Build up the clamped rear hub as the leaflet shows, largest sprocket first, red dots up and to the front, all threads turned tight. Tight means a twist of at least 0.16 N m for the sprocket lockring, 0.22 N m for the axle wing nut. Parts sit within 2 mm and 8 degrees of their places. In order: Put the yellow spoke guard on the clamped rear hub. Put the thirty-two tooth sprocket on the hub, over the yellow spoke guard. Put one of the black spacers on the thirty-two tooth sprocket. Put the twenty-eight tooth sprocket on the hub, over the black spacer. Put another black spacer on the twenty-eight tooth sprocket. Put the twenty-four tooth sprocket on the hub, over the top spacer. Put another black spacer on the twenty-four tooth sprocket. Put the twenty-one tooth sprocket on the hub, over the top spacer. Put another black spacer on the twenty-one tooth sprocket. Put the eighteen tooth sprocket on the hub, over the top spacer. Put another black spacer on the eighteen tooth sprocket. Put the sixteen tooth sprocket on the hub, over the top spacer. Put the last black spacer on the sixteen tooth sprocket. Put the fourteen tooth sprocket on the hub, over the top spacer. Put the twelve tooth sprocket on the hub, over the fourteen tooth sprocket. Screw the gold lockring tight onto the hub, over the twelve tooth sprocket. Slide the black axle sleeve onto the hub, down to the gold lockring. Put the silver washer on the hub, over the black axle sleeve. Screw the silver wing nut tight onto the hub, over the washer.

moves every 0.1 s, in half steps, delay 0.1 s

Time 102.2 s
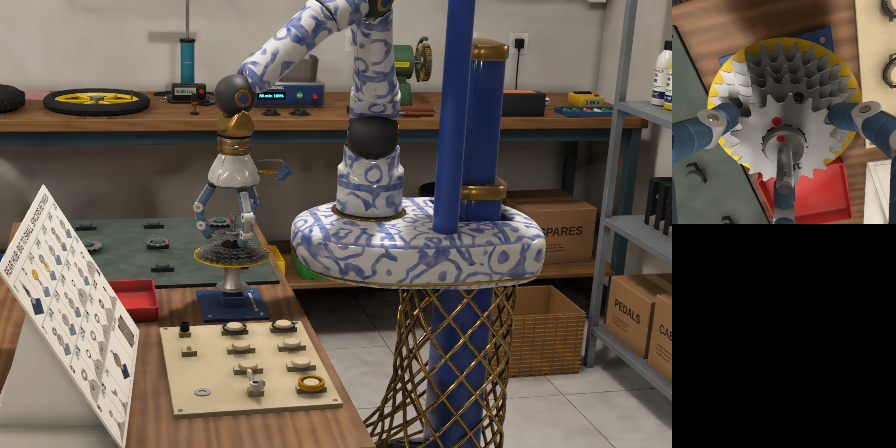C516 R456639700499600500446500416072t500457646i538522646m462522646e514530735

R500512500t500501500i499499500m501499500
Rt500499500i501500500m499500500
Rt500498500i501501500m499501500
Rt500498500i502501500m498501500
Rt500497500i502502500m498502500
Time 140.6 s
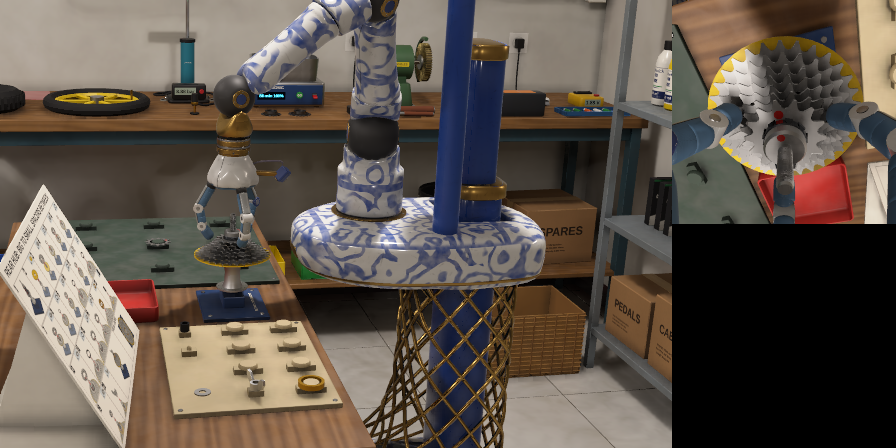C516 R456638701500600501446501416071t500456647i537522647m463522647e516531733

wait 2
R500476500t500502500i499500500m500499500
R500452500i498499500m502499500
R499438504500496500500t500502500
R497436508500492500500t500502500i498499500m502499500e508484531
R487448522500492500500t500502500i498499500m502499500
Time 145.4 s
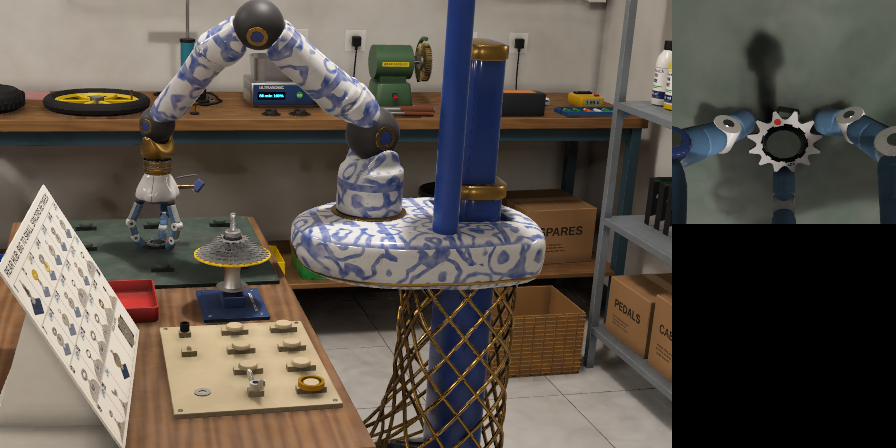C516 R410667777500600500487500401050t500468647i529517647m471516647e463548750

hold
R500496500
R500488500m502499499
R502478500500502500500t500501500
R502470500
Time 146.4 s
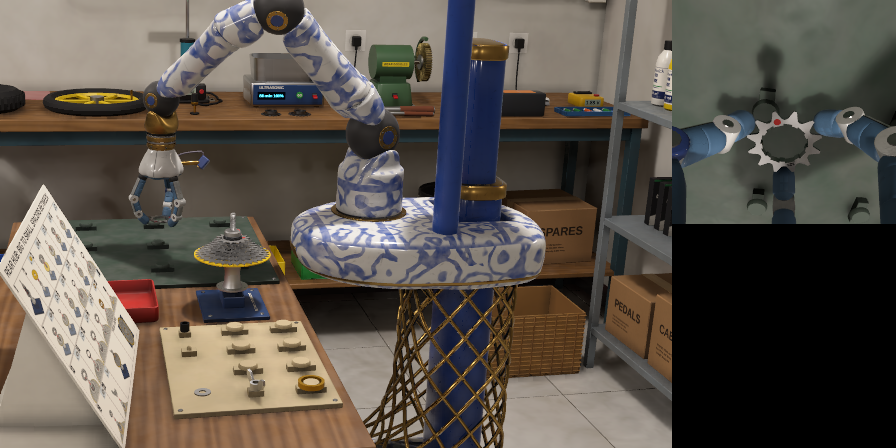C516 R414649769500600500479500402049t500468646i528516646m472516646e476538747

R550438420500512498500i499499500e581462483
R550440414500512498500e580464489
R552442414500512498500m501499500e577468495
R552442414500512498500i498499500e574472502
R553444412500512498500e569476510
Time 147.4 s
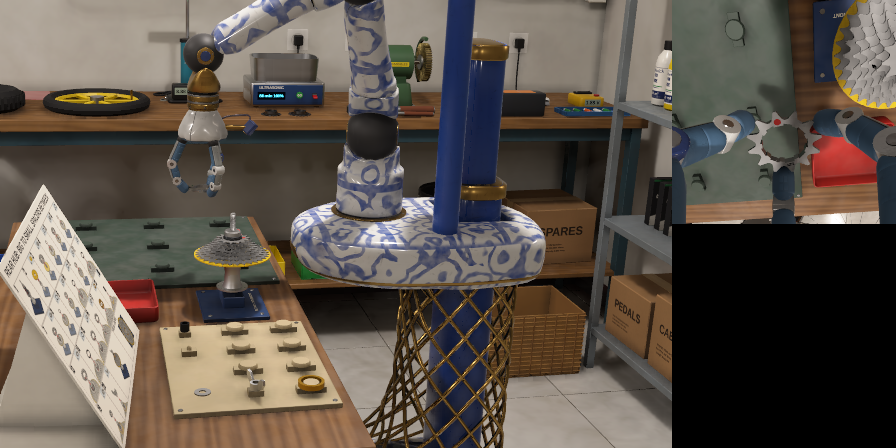C516 R440623726500600500459500409049t500468646i528516647m471516646e509525748

R558492405498512500500e531504482
R555498413498510498500
R547504426498508498500
R534516446498508498500
R521532465498508500500
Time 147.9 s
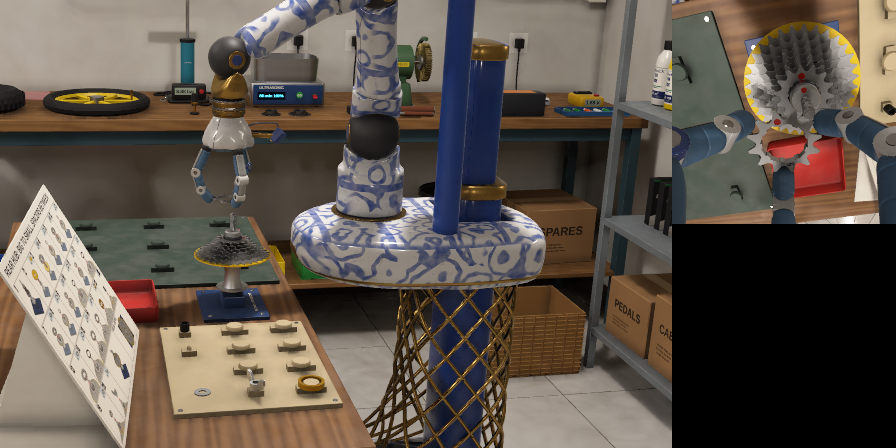C516 R454623703500600500450500413049t500468646i528516647m471516646e518526741

R509542481498506500500
R503542492500504500500
R500530500500504500500
R502514500
hold
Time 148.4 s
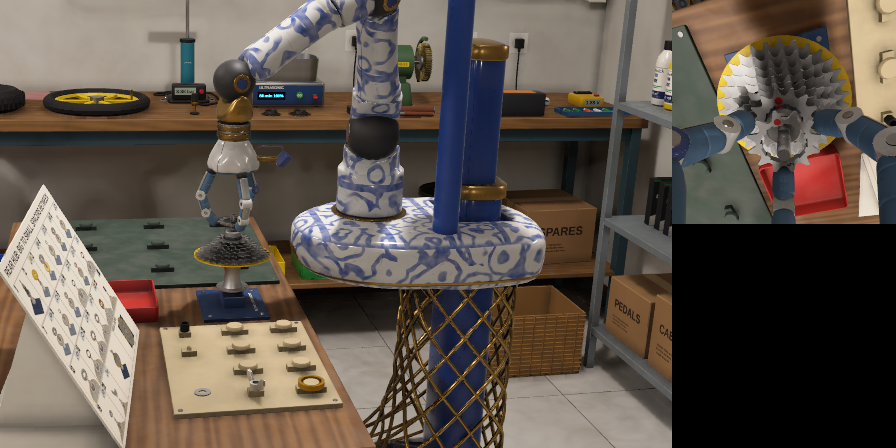C516 R456631700500600500446500416049t500468646i528516647m471516646e517529736

hold
hold
R500506500498498502500
R500512502496498501500
R500514502
R500514500
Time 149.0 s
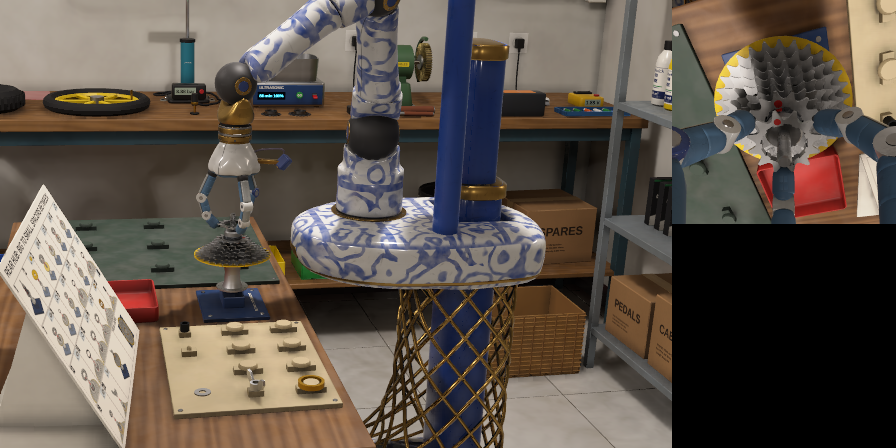C516 R456633701499600498447498415049t500468646i528516647m471516646e517529736

R500516498
R500516500i499499500
R500510500t500501500m501500500
Rt500499500i501500500m499500500
Rt500498500i501501500m499501500
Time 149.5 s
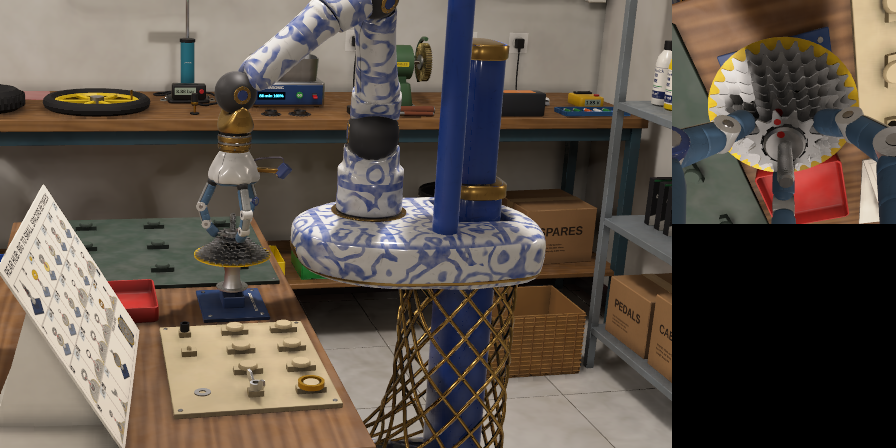C516 R456636700499600498447498415050t500468646i529516647m471516646e516530735

Rt500497500i502501500m498501500
Rt500497500i503502500m497502500
Rt500495500i505503500m495503500
hold
hold
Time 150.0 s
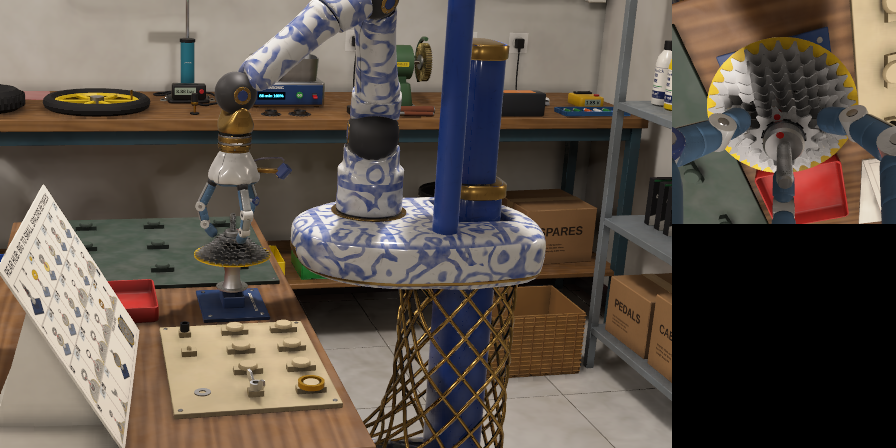C516 R456636700499600498447498415059t500462646i533519647m467519647e516530735

hold
hold
hold
R500482502
R500462502e510492516
R500448502502500500500
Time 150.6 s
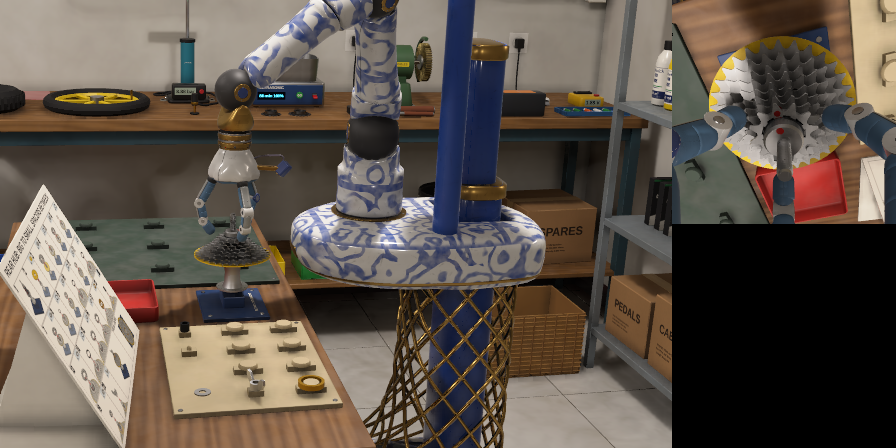C516 R456633701499600498447498415063t500461646i535520647m465520647e517529737

R500442500
R500446500502500498500
R500454500
R500474500502500498500
hold
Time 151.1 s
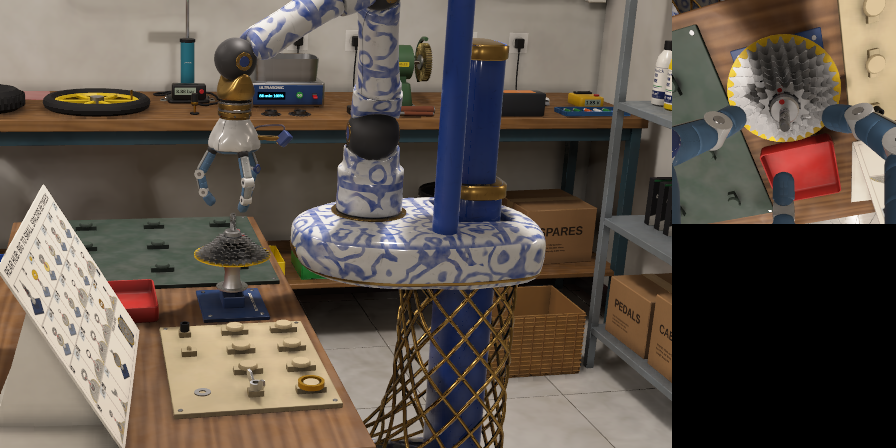C516 R456621701500600499447499415063t500461646i535520647m465520647e519526742

hold
hold
hold
B500504500
B500511500
B500519501
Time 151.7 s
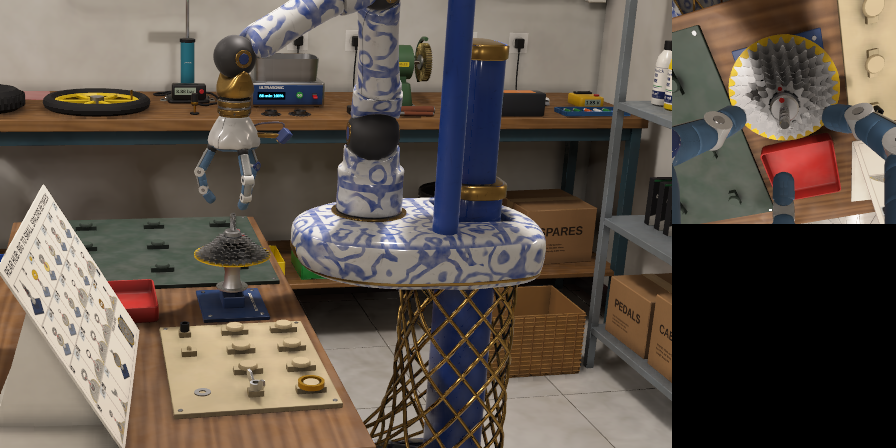C516 R456621699500600500447500415063t500461646i535520647m465520647e519526740

B499527501
B499533501
R500500498 B499539501
B499544501
B499546501
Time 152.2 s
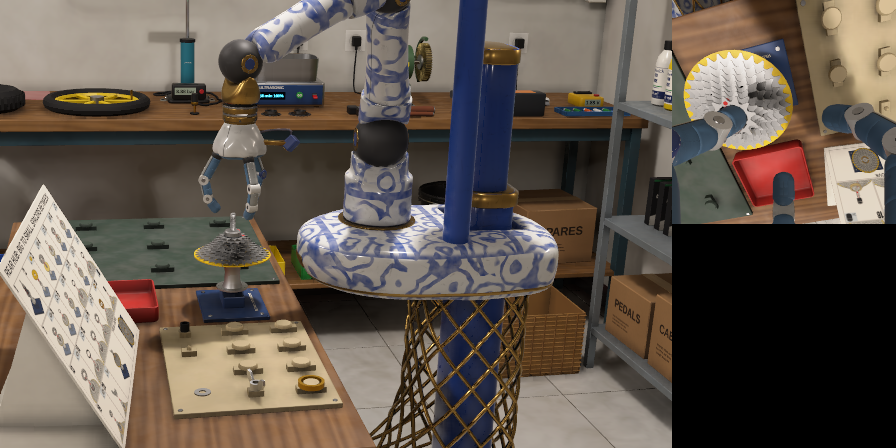C516 R461621681500600500447500415063t500461646i535520647m465520647e523526722

B499547501
B499546501
B499543501
B499540501
B499535501
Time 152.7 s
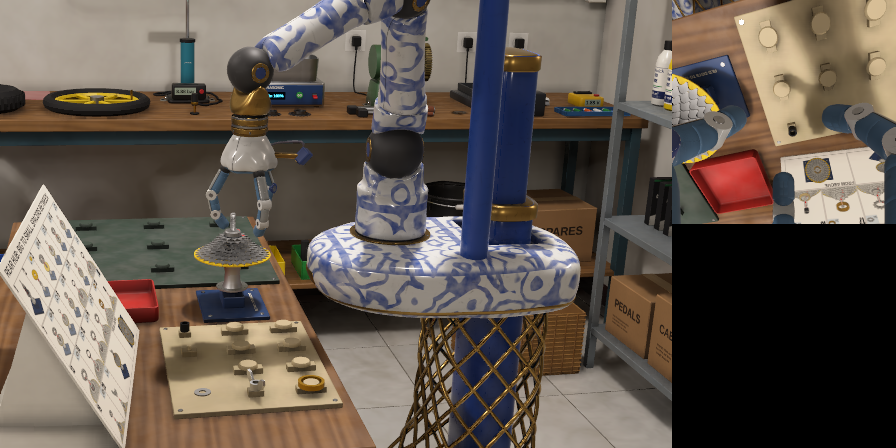C516 R467621658500600500448500415063t500461646i535520647m465520647e529526700

B499529501
B500521500
B500513500
hold
hold
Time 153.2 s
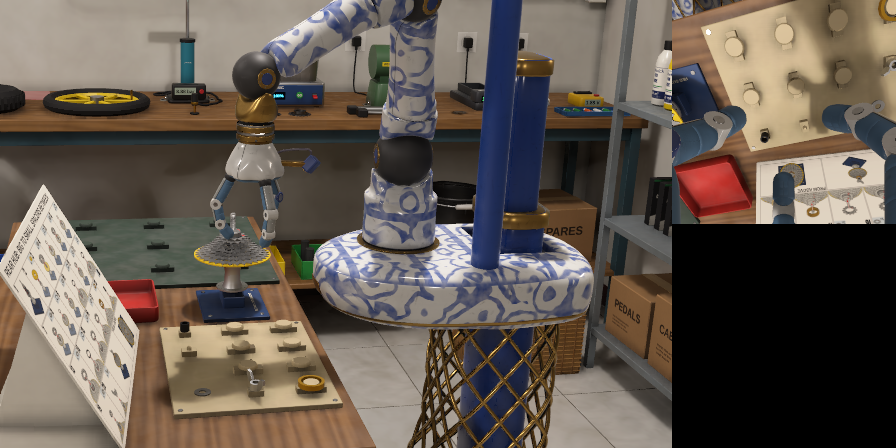C516 R469621648500600500448500415063t500461646i535520647m465520647e531526690

hold
hold
hold
hold
R505500491500492500500t500504500i496498500m504498500
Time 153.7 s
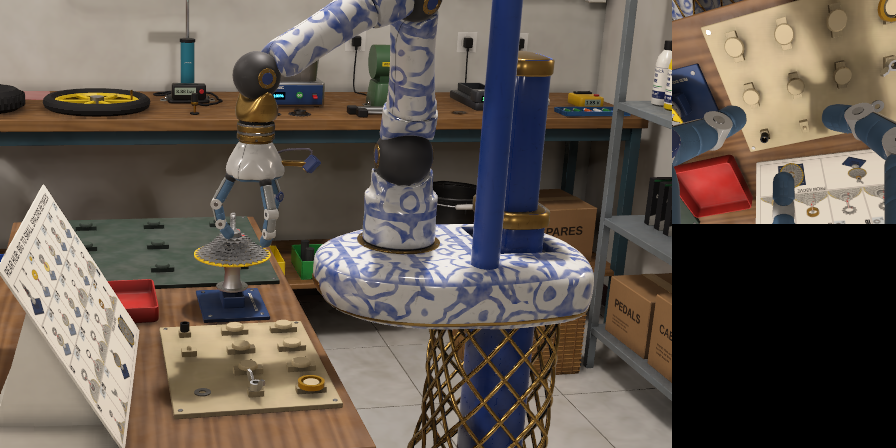C516 R469621649500600500448500415063t500461646i535520647m465520647e531526690

R513502480500482500500t500501500i497499499m502499500
R521504471500472500500t500501500i497499499m502499500
R524508463500466500500i499500500
R526512459500462500500t500502500i498499500m502499500
R526516459500462500500i499499500
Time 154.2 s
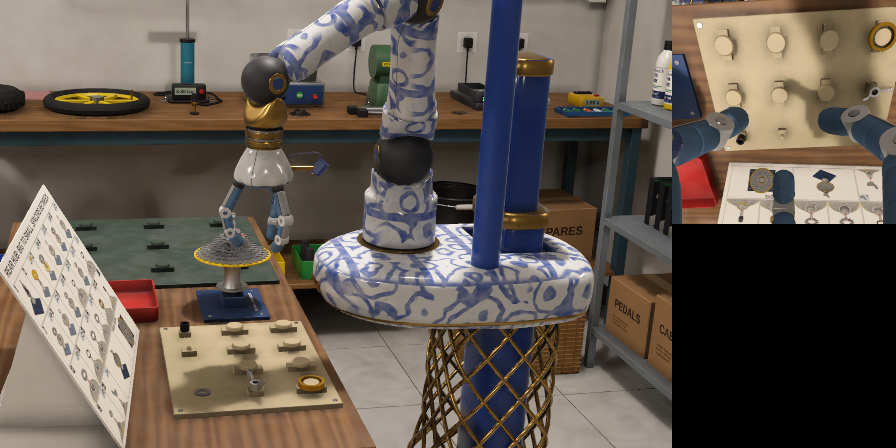C516 R474623641500600500471500404058t500463646i531518646m468518647e532528688

R524518463498462500500i499499500m502499500
R521520465498462500500t500501500i498499500m502499500
R521522467500460500500i500500501m501500500
R521524467500460500500
R521526467498460500500i501500500e504514476
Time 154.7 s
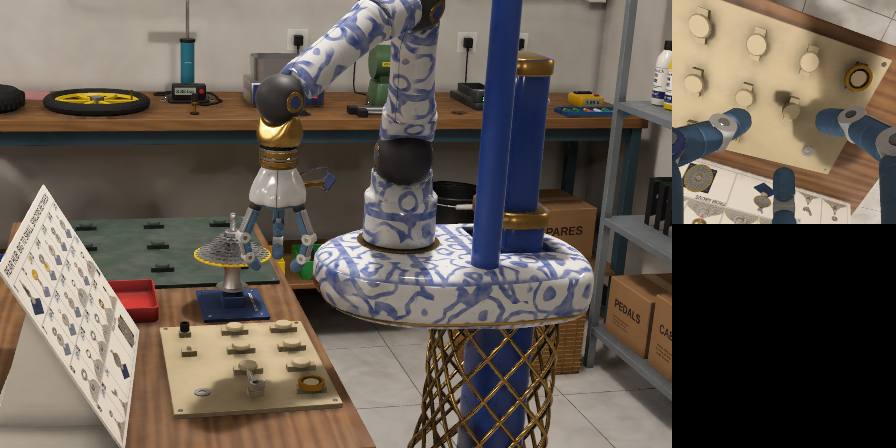C516 R480628631500600501507501400054t500465646i530518647m470517647e532530683

R521530467498462500500
R523530465500462500500
R521530465500460500500
R521530467498460500500
R521530467498462500500
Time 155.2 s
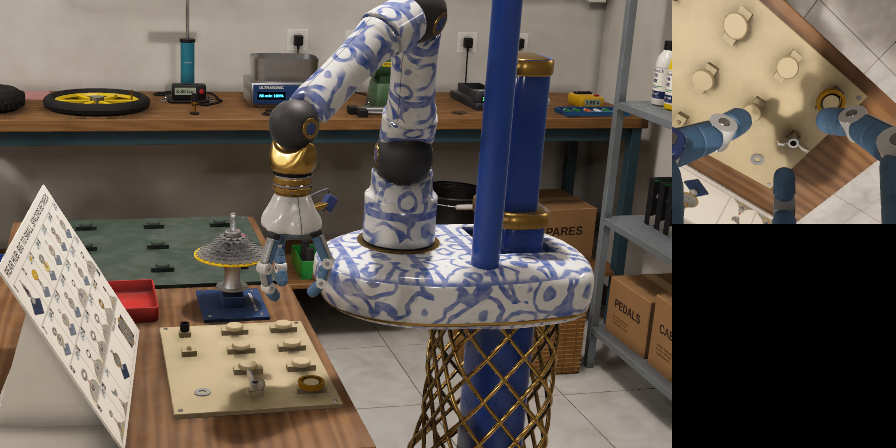C516 R485636622500600501542500409054t500465646i531517647m470518647e532534676

R521530469498462500500
R521532469498460500500
R518532474500460500500
R516532476500462500500
R513534478498462500500
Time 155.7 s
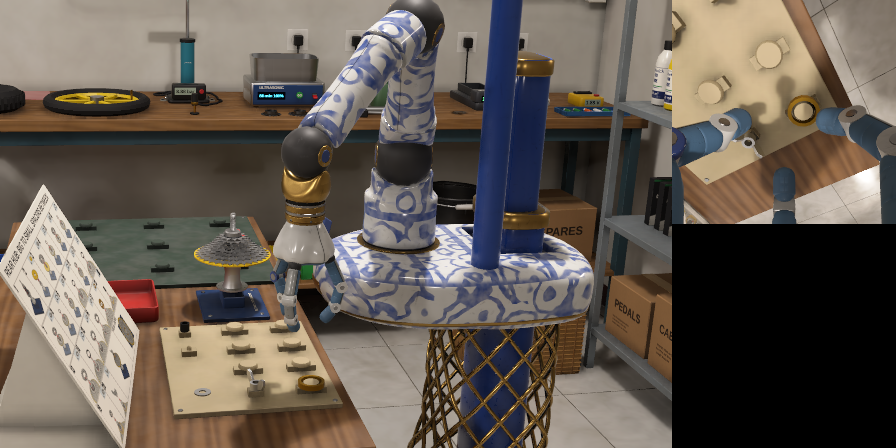C516 R490645614500600501571501429054t500465646i531517647m470518647e530539670

R513536480498460500500e497518479
R511540481498460500500
R511544481498462500500
R508544489500464500500
R505538493500470502500
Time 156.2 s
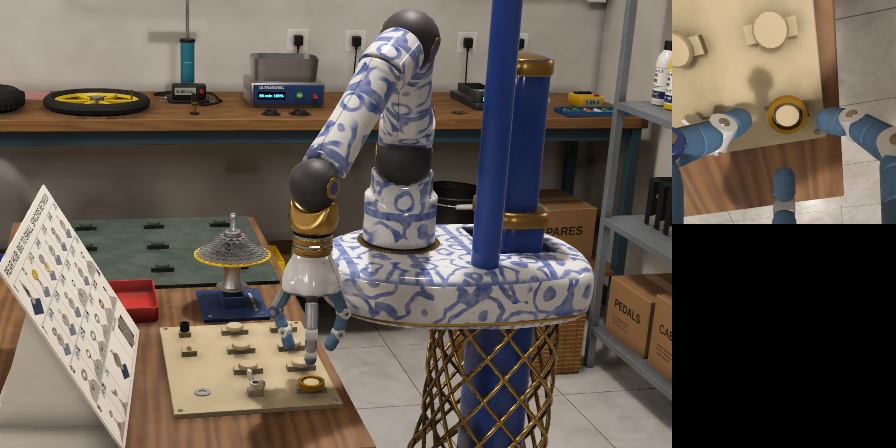C516 R493656610500600501591500459054t500465646i531517647m470518647e528544665

R503528496498478502500
R500520498498484500500
R500510502
R500504500500498500500
hold
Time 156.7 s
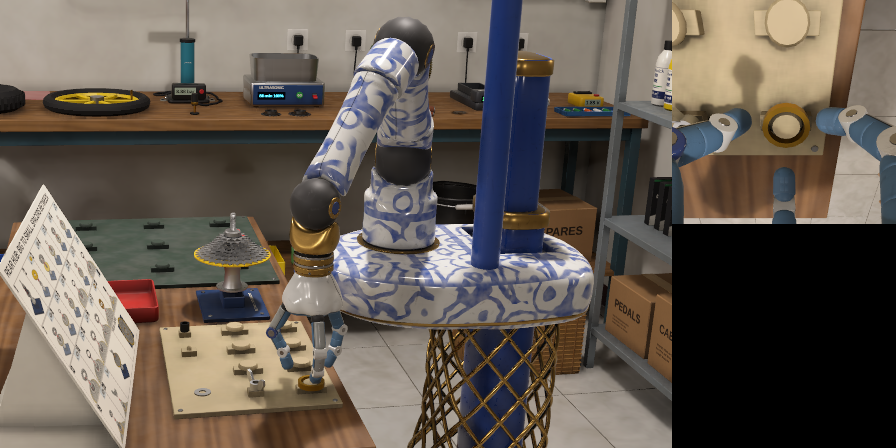C516 R493660609500600500595500470054t500465646i531517647m470518647e526546663

hold
R502508502
R502516502
R502520500
R500518500
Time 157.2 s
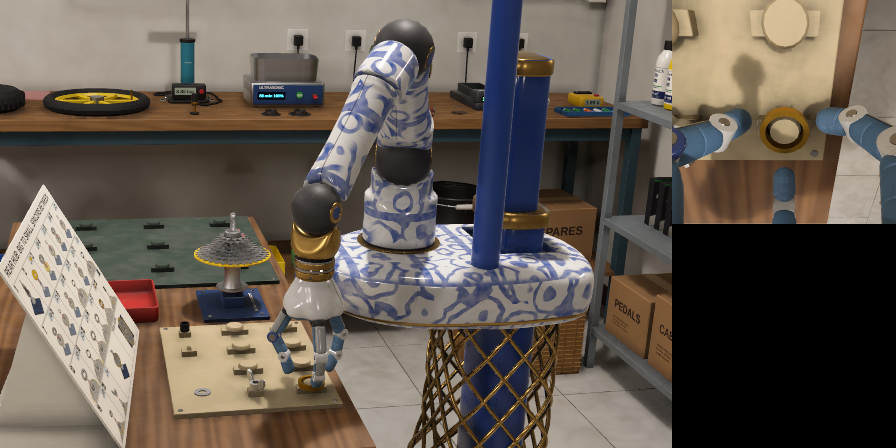C516 R494663609500600500595500470054t500465646i531517647m470518647e526547662

R500516500
R500514500
hold
hold
hold
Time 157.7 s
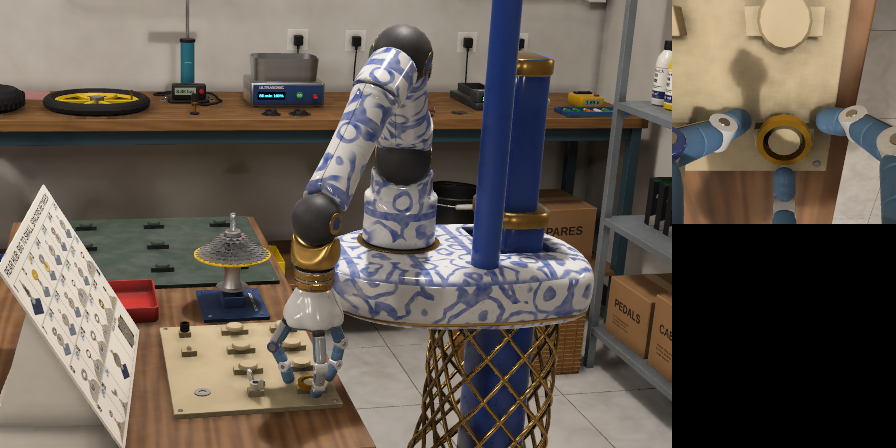C516 R494666609500600500595500470054t500465646i531517647m470518647e526549661

Rt500505500i495497500m505497500
Rt500511500i490495500m510494500
Rt500512500i489494500m510494500
Rt500502500i496498499m503498499
Rt500503498i494497497m506496497
hold
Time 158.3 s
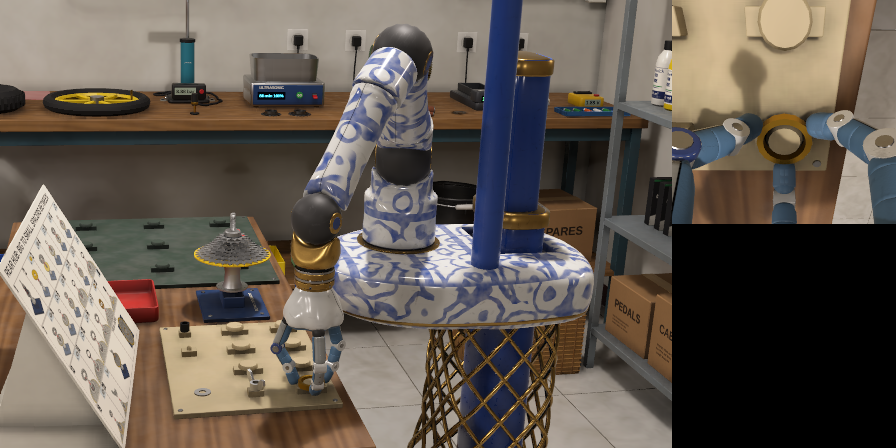C516 R494666609500600500595500470038t500473647i523514647m477514647e526549661

R500496500t500506498i494496498m507496498
R500490500i495497499
R500480502500498500500
R497472506t500505499i494497498
R493464517e507476521
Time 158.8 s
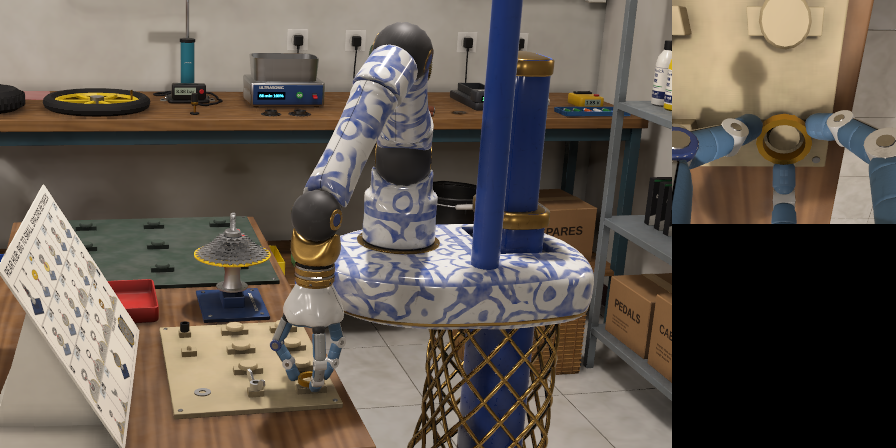C516 R494663609500600500596500471037t500474646i523513647m478513647e526547663

R485454534500498500500e505466533
R478448551500496500500
R472446567500496500500
R466446578502496500500
R463444585502496500500
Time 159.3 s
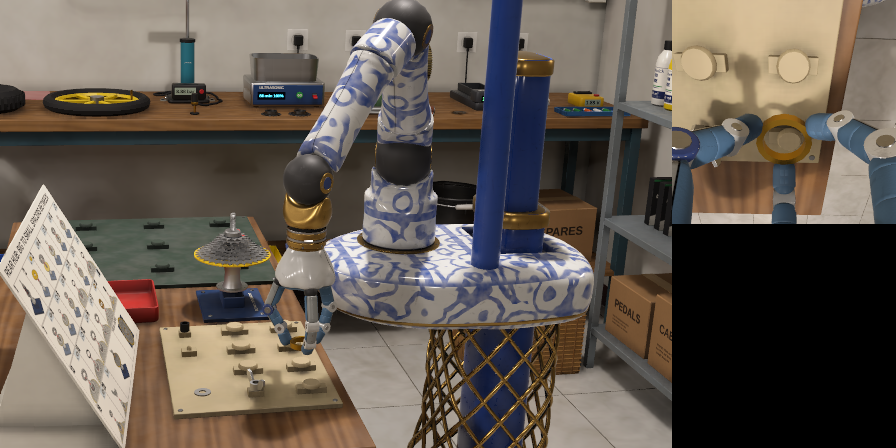C516 R489651622500600499596500473037t500474646i523513646m477513647e525535675

R463444587502494500500
R460444591
R460444589502496500500e502466571
R462444589502494500500
R462444589
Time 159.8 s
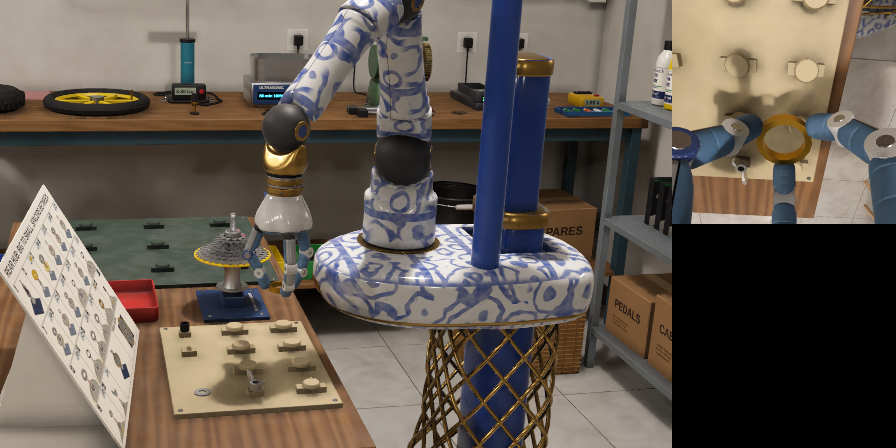C516 R479636645500600499597500477037t500474646i523513646m477513647e524525696

R460446589502496500500
R460452591502496500500
R459458595502496500500
R457468599504496501500
R455476600504494501500
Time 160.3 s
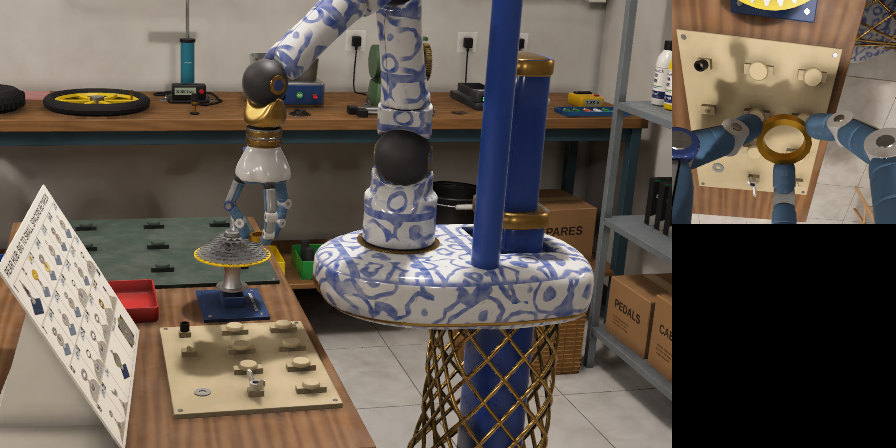C516 R469624668500600499598500481037t500474646i523513646m477513647e525520714

R457486601
R457492601502496500500
R460498593502496500500
R466502580502496500500
R475514559502496500500
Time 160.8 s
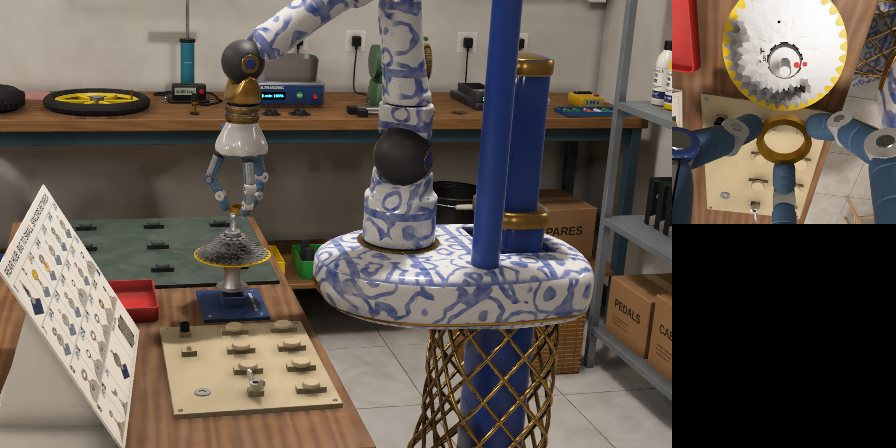C516 R459622693500600499599500485037t500474646i523513646m477513647e525520721

R482530538
R489542519502498500500
R495540507
R500528502
R500514500
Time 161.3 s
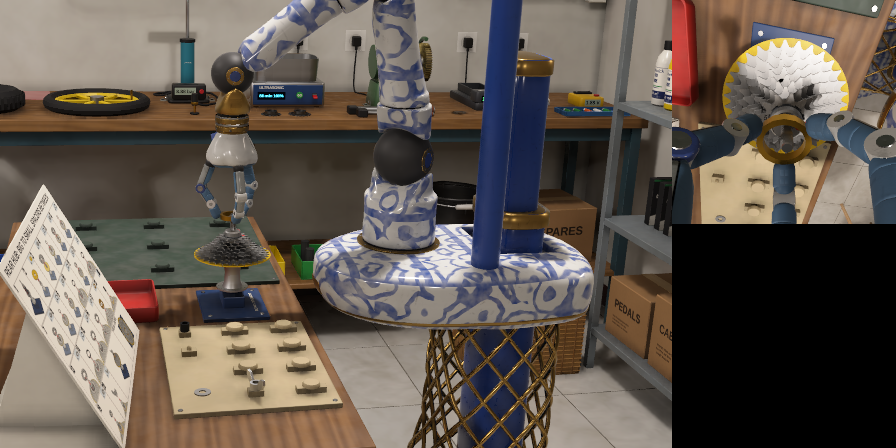C516 R456630701501600500599499487037t500474646i523513646m477513647e520521715

R500502500500498502500
hold
hold
R503504496
R505510495
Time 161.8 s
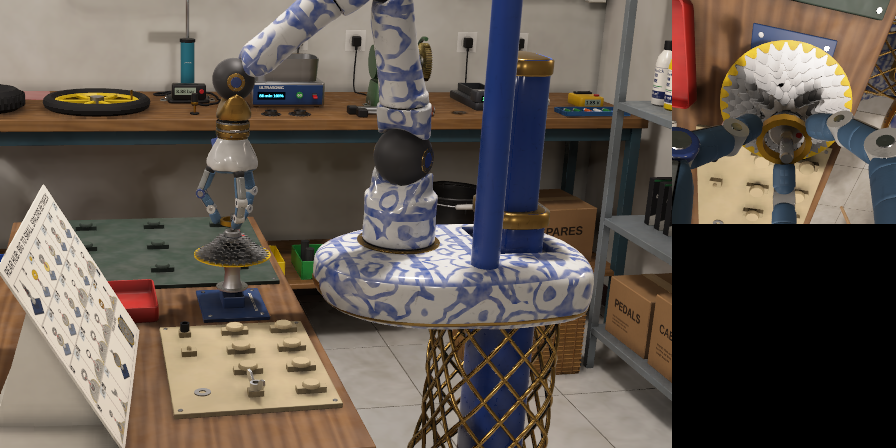C516 R456631701500600500599500488037t500474646i523513646m477513647e520521715

R507512497
R504514499
R500514500
R500512500e494502483
R500506500
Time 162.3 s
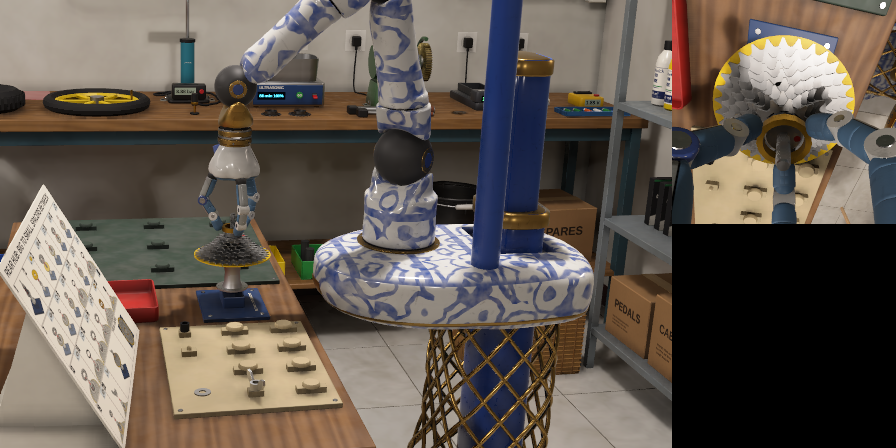C516 R457634700500600500599500488037t500474646i523513646m477513647e519521713

hold
R500500500
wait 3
R500502498
hold
hold
R502502498500546500500t500507498i492495498m507495498
R502502498500594500500t500510497i489493496m510493496
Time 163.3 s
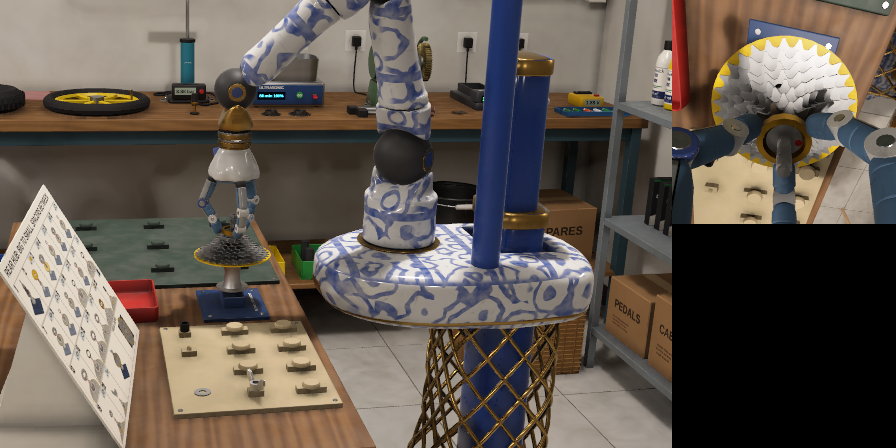C516 R457635700500600500599500488037t500474647i523513647m478513647e519521712

R500502498498614500500t500510496i488494495
R500502500498616498500
R502502498498618498500e503504482
R502500498500616498500
R502500498500616500500
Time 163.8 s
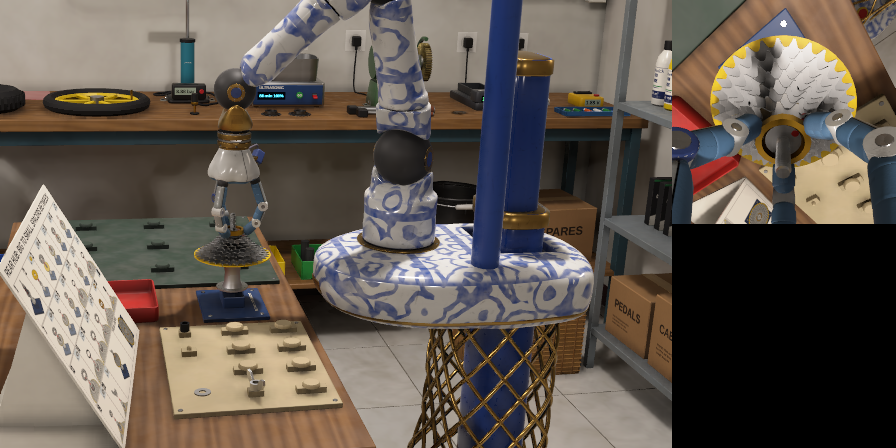C516 R457635700500600500539500408036t500473646i523511646m478512646e520522709

R502502498500616500500i489496497
R502502498500616498500e504504474
R502502498498614498500m511493495
R502502498498614500500e507508465
R502502498500616500500
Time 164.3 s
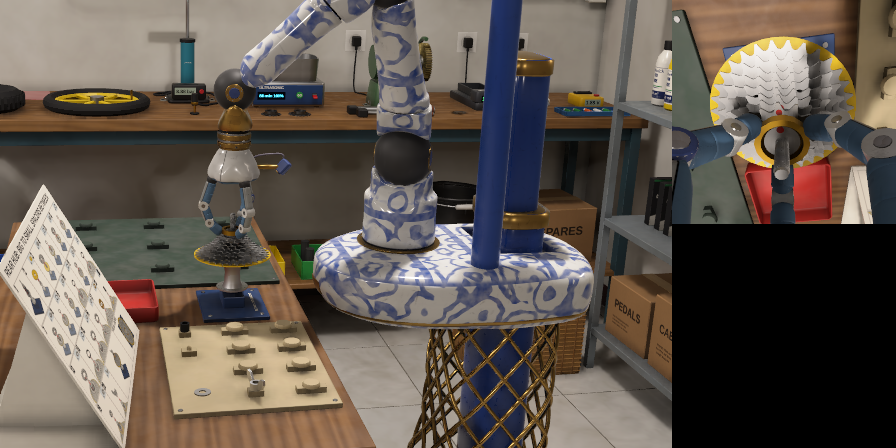C516 R456635700500600500440500420036t500473646i521512646m477512647e521523703

R502502498500616498500e510514447
R502502498498616498500i492494496m513493495
R502502498498616500500e511524437
R502502498500616500500
R503502496500618498500
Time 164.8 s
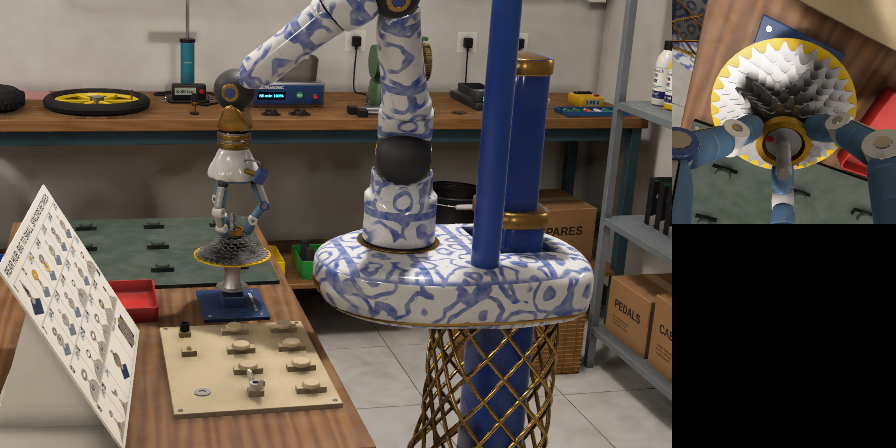C516 R456635700500600500401500511036t500475646i522513647m477513647e524528688

R503502496500618498500i490493496
R503502496500616500500e505544428
R503502496500614500500
R502504498498614500500
R502504498498616498500e495556437
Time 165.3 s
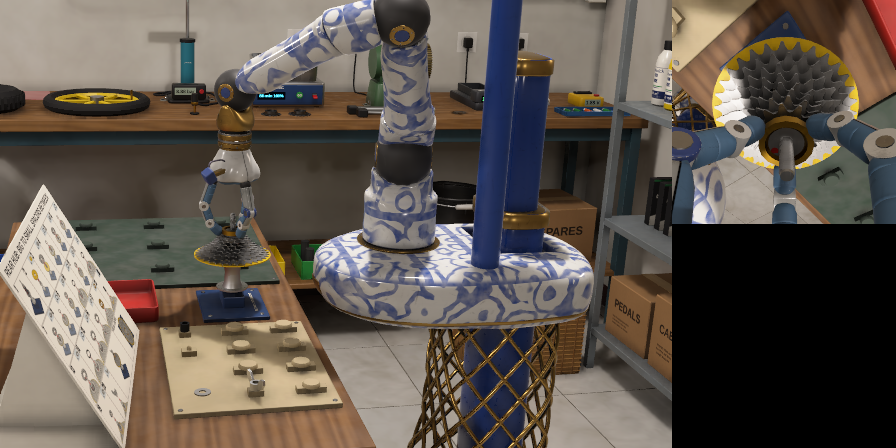C516 R457635700499600501460499592036t500476645i523514647m478514647e525539671

R502502498500616498500
R502504498500616498500
R502504498500616500500t500507498i486494495
R502504498500610498500
R502504498498570498500
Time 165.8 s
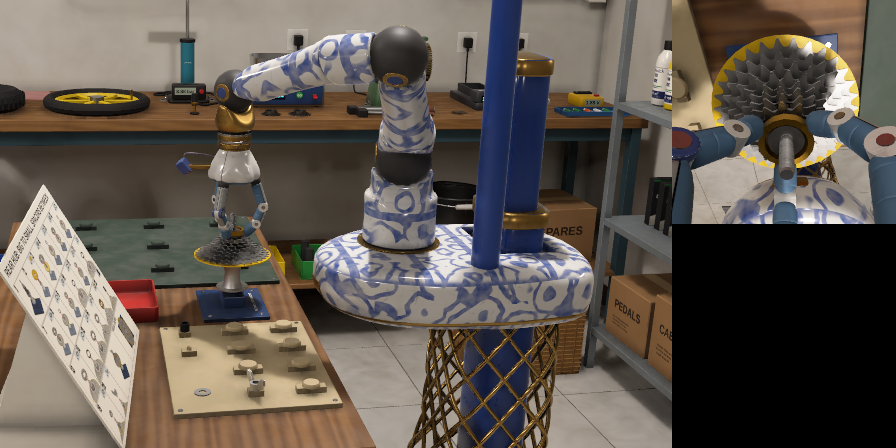C516 R456635700499600501559500581036t500475646i525512647m479513646e524553657

hold
R502502500500506500500
hold
R502504498t500509497i485496495m509493496
Rt500507498i489497497m507495497
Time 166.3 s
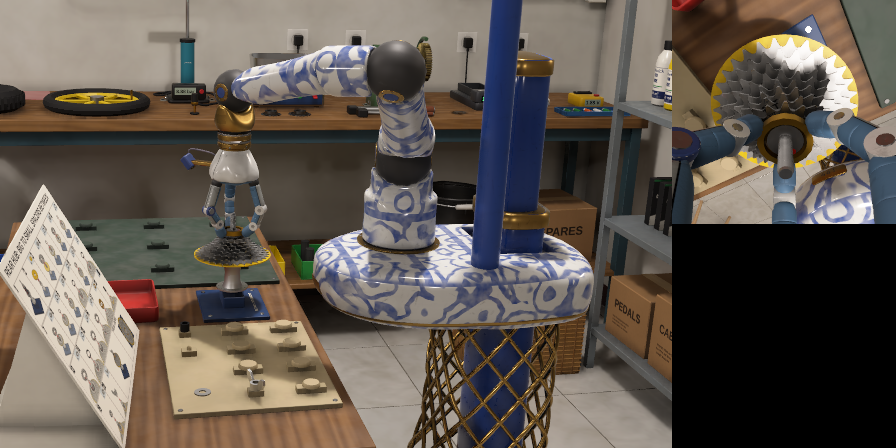C516 R456635700499600500574500567035t500474646i524512647m479512646e523555656

R500500500t500502499i496499499m502498499
R500498502498490498500t500499500i501500500m499500500e494500501
R500498502498452500500t500499500m499500500
R500500500500412500500t500498500i502501500m499501500
R500498500500390500500t500498500i502501500m499502500
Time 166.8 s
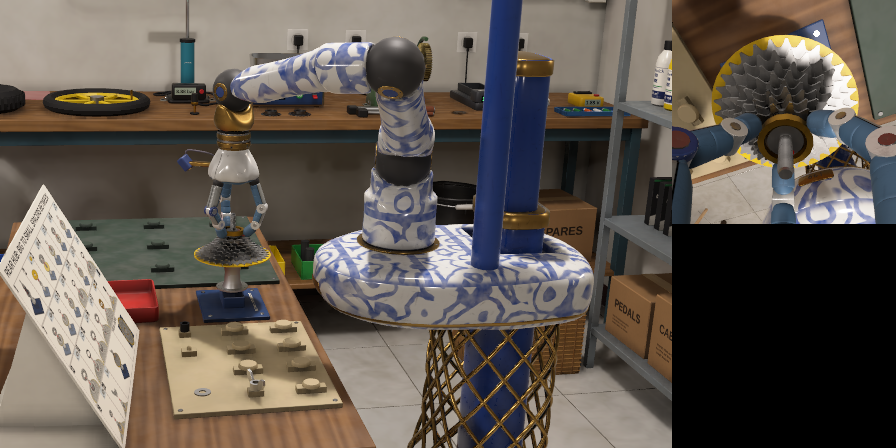C516 R456635700500600500549500587040t500473646i526513647m477513647e523551659

R500498500500386500500t500496500i503502500m498502500
R500498500500386502500t500498500i502501500e506446552
R500500500500386502500m497501500
R500500500500388500500t500499500i500501500
R500500500500386500500i499501500m498501500
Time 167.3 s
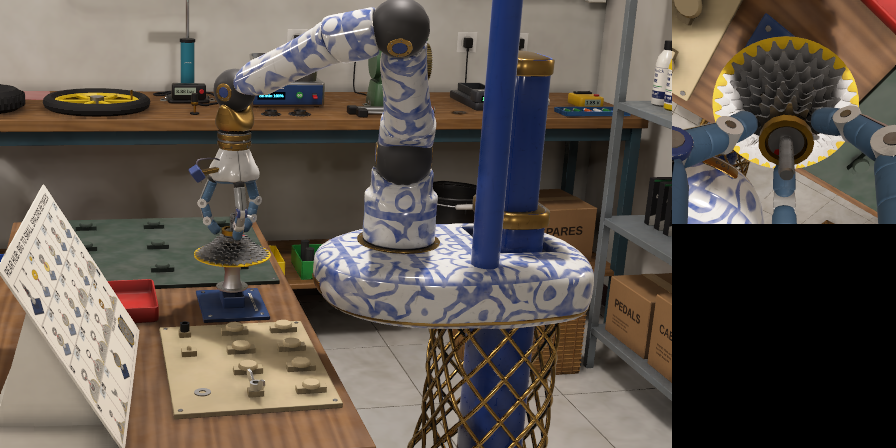C516 R457635700500600500450500586046t500469646i529515647m474515647e525536674

R500498500498384502500e498456568
R500498500498384502500
R500498500500386500500
R500498500502388500500
R498498500500388500500
